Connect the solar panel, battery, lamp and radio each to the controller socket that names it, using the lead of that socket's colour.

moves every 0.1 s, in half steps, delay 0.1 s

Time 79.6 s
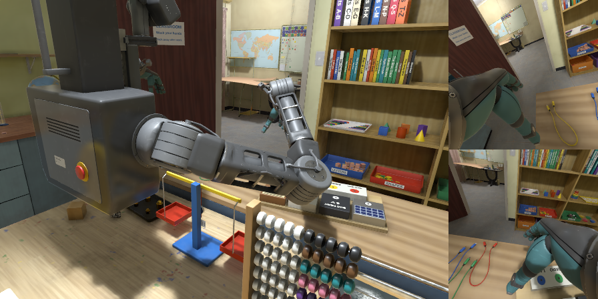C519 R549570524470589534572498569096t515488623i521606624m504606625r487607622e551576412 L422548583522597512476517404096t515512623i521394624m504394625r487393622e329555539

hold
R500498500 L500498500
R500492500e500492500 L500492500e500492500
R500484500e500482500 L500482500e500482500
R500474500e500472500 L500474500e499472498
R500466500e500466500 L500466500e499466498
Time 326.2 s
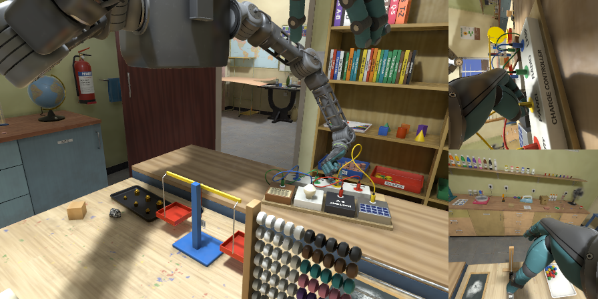C519 R531493343539589522553498415096t515488623i521606624m504606625r487607622e422499364 L612619503518566427597501524000t513463624i516442626m506455562r490457556e583510556

L500508504
hold
L502510504
L503510505
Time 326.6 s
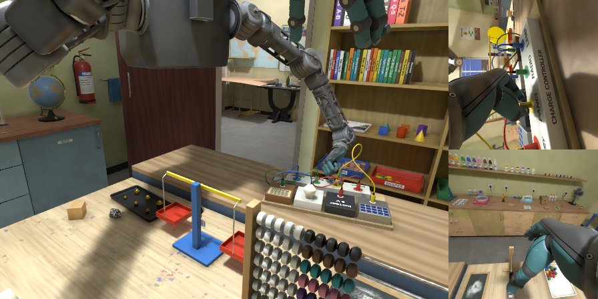C519 R531493343539589522553498415096t515488623i521606624m504606625r487607622e422499364 L612619503518566427597501524000t514463624i516442626m506455562r490457556e583510556

hold
hold
hold
Lt507473488
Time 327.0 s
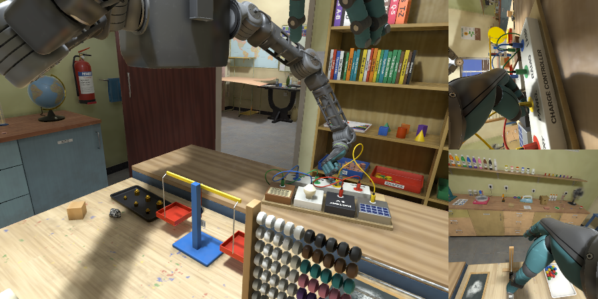C519 R531493343539589522553498415096t515488623i521606624m504606625r487607622e422499364 L613619503517566427597501524000t514463623i516441626m506455562r490457556e583511556

Lt507474488i507532484
L500508504t507477490i506530486
L500506504t506479491i505528487
L501504502t506480492i505526488
L501502502i505525489
L501500502t505481493
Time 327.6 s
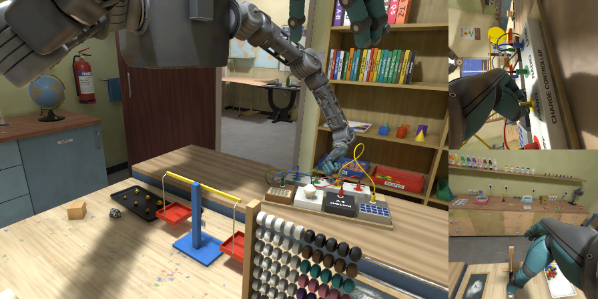C519 R531493343539589522553498415096t515488623i521606624m504606625r487607622e422499364 L613619503517567427597501524000t515464624i516442626m506455562r490457556e583510556

L501498502i505524490
Lt504481493
Lt504481493i504523490
hold
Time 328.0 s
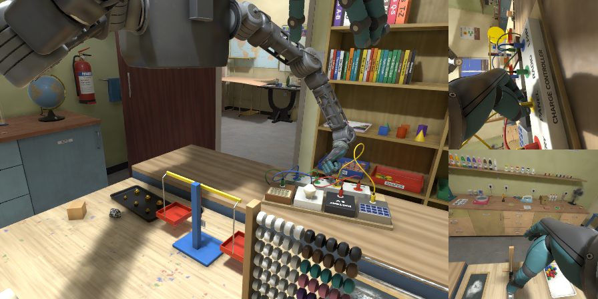C519 R531493343539589522553498415096t515488623i521606624m504606625r487607622e422499364 L612619503518567428597500524001t516464624i516442626m506455562r490457556e583510557

hold
L502500504
Lt501488496i500517493
Lt500497499i499504499
Lt500501500i500498500
Lt500503500i501497500
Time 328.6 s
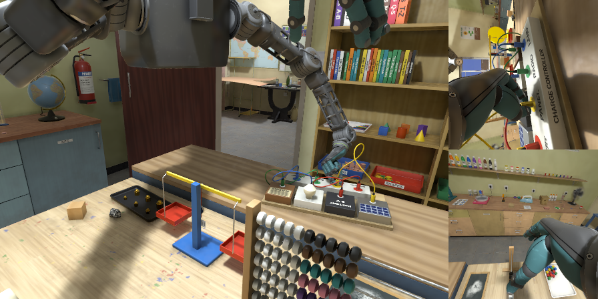C519 R531493343539589522553498415096t515488623i521606624m504606625r487607622e422499364 L612618503518567428597501524002t517465624i518441626m506455562r490457556e583509557

Lt500507500i500493499m500500501r500501501
Lt499511500i499489498m500501506r500502505
Lt499508500i497491498m500500507r500503507
Lt499504500i497496499m500500506r500502507
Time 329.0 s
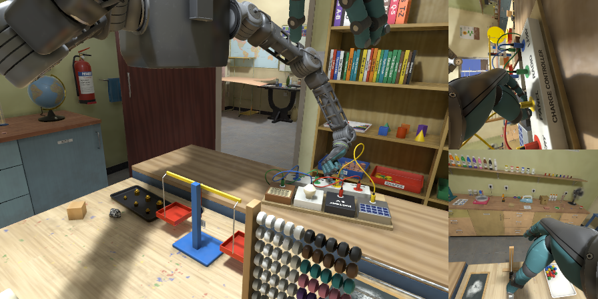C519 R531493343539589522553498415096t515488623i521606624m504606625r487607622e422499364 L613618504518567428597500524012t517471624i518434626m506456564r490458557e583509557

L498498501i498501500m500500506r500501505
L497494508t499500500i499502501m500501505r500500503
L496486518m500500502r500500502
L495476530m500500502
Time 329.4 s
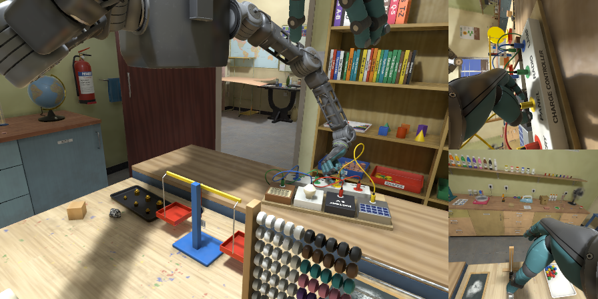C519 R531493343539589522553498415096t515488623i521606624m504606625r487607622e422499364 L613618504518567428597500524017t516475624i516430625m506456572r490460565e583509557

L496462540
L502448553
L505442560
L507448555
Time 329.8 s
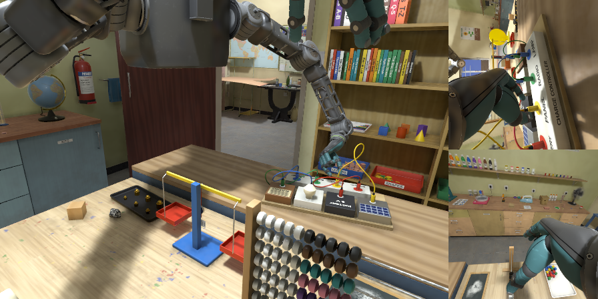C519 R531493343539589522553498415096t515488623i521606624m504606625r487607622e422499364 L612611512518567428597500524017t515475624i515431626m506456574r490460566e583501564

L504462538
L500480518
L500494504
hold
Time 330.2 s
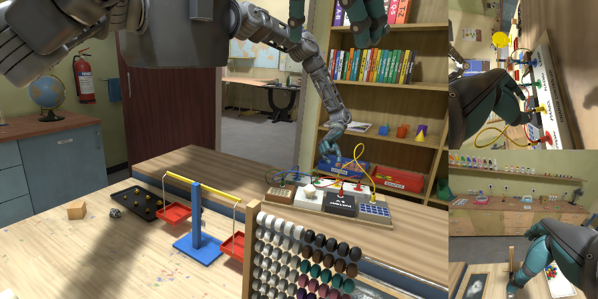C519 R531493343539589522553498415096t515488623i521606624m504606625r487607622e422499364 L613603520518567428597500524017t515475624i515431626m506456574r490460566e582494570

hold
hold
R500502500
R500506500 L500500500
R500512500e500512500 Le500500504
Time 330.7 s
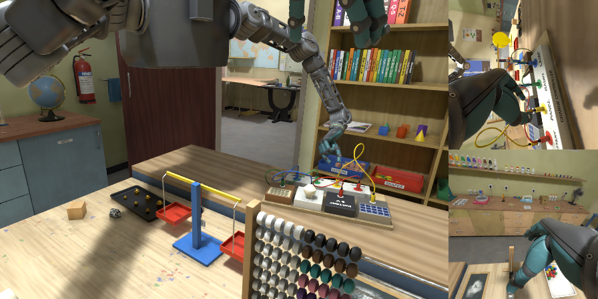C519 R531493343539589522553498415096t515488623i521606624m504606625r487607622e422499364 L613603520518567428597500524017t515475624i515431626m506456574r490460566e582494570

R500516500e502520499 Le500500509
R500522500e502524499 L500498500e497502513
R500524500e500526500 Le496502515
R500532500e500532500 Le495504516
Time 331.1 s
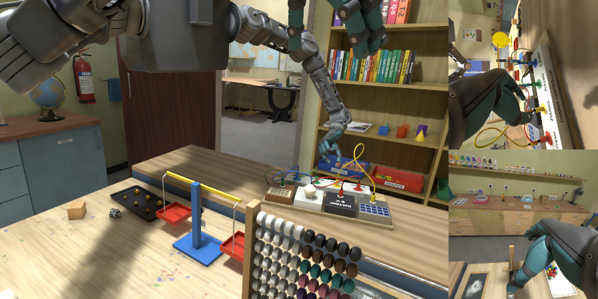C519 R531496343539589522553498415096t515488623i521606624m504606625r487607622e422502364 L613603520518567428597500524017t515475624i515431626m506456574r490460566e582494571

R500536500e500538500 Le495508516
R500538500e500540500 Le493508517
R500542500e500542500 Le491510518
R500546500e500544500 Le489512519
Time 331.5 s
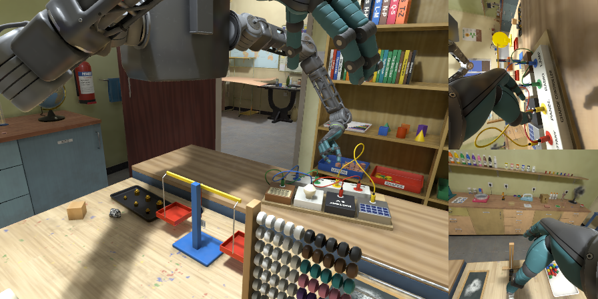C519 R531503343539589522553498415096t515488623i521606624m504606625r487607622e422509364 L613603520518567428597500524017t515475624i515431626m506456574r490460566e581495574

R500546500e500544500 Le489512519
R500546500e500546500 Le488512517
R500546500e500546500 Le488514517
R500548500e500546500 Le487516518
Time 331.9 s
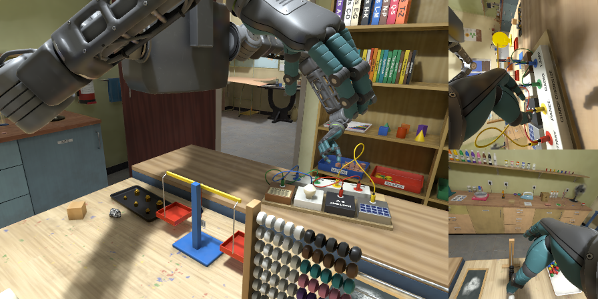C519 R531512343539589522553498415096t515488623i521606624m504606625r487607622e422518364 L613603520518567428597500524017t515475624i515431626m506456574r490460566e579498578

R500546500e500546500 Le486516516
R500544500e500546500 Le486518516
R500542500e502544499 L500500500e485518514
R500538500e502542499 Le487518513
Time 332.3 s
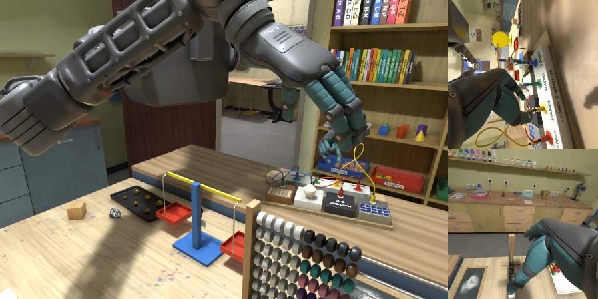C519 R531522343539589522553498415096t515488623i521606624m504606625r487607622e422528364 L613603520518567428597500524017t515475624i515431626m506456574r490460566e576501581

R500536500e500538500 Le487516511
R500532500e500532500 Le489514510
R500528500e500526500 Le492514506
R500522500e500522500 L500502500e494512505
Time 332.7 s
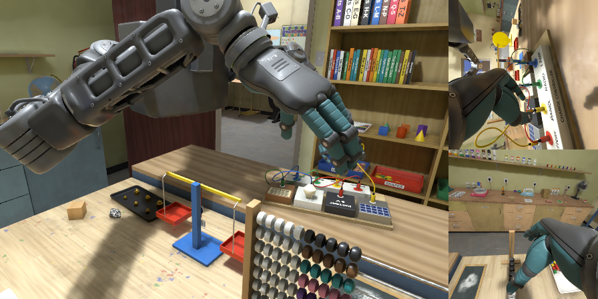C519 R531529343539589522553498415096t515488623i521606624m504606625r487607622e422535364 L613603520518567428597500524017t515475624i515431626m506456574r490460566e573504584

R500516500e500516500 Le496508504
R500512500e500512500 L500502500
hold
hold
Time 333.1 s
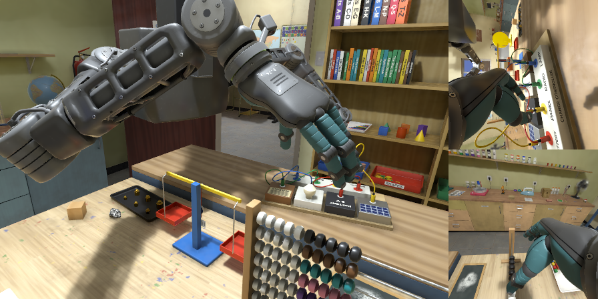C519 R531533343539589522553498415096t515488623i521606624m504606625r487607622e422539364 L613603520518567428597500524017t515475624i515431626m506456574r490460566e572506585

hold
hold
L510500493500504500500t500499501i500501500
L523498484500508500500t500497500i500505499m500500499
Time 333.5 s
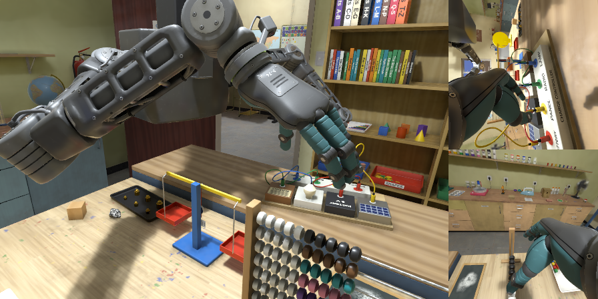C519 R531533343539589522553498415096t515488623i521606624m504606625r487607622e422539364 L613603520518567428597500524017t515475624i515431626m506456574r490460566e572506585

L546494470500514500500t499500500i500501500m499500500
L564490459500520500500t499500500
L578488450500526500500t500501500m500500501
L584488444499528498500
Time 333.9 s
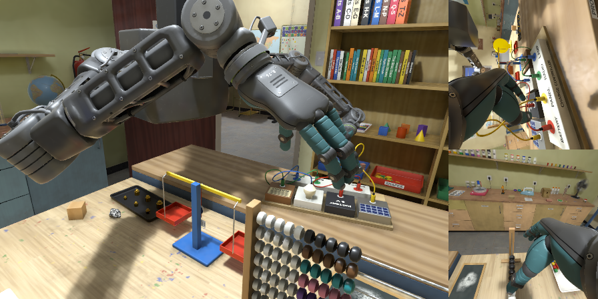C519 R531533343539589522553498415096t515488623i521606624m504606625r487607622e422539364 L622601514509567426599500513015t515475624i516432626m506456574r490460566e577513580

L584490444499528498500
L581492444500528500500
L566498440500524500500
L545508437500518500500
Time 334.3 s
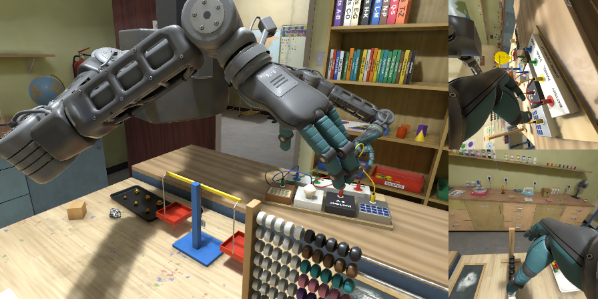C519 R531533343539589522553498415096t515488623i521606624m504606625r487607622e422539364 L638599503495567426600501493015t515475624i516432626m506457575r490460566e587529563

L515522436499512498500
L491532437
L478538437502502499500
L474540439
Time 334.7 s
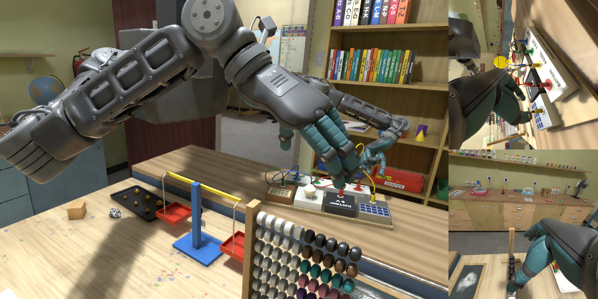C519 R531533343539589522553498415096t515488623i521606624m504606625r487607622e422539364 L640603490489566426599500486015t515475624i516432626m506457575r490460566e592537546

L475540441
L478538451
L482534460
L487528470
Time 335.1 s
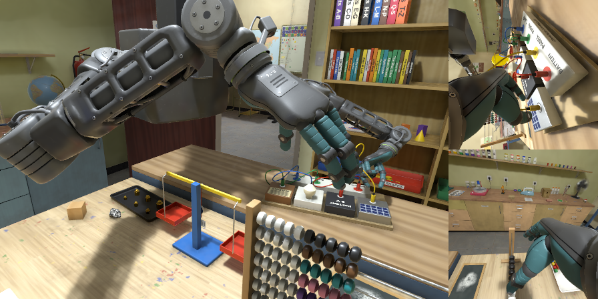C519 R531533343539589522553498415096t515488623i521606624m504606625r487607622e422539364 L635611479489567426599500486015t515475624i516432626m506457575r490460566e592540542

L492522479
L496514487
hold
hold
